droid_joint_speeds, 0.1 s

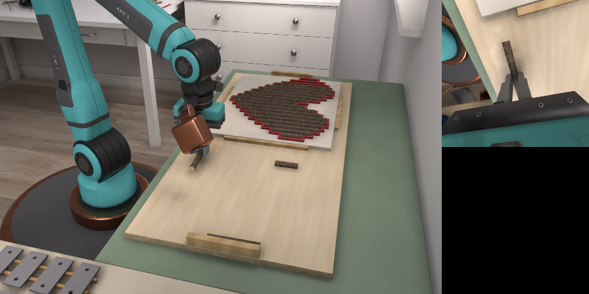R joints 39 -15 132 0 63 70, 368 -253 44, 0 0 -100, 94 -34 0, 12. Camera 372 -1155 603, 4 85 -52, 100 -6 -2

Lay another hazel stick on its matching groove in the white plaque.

[-0.41, 0.00, -0.14, -0.08, 0.20, 0.00, 1.00]
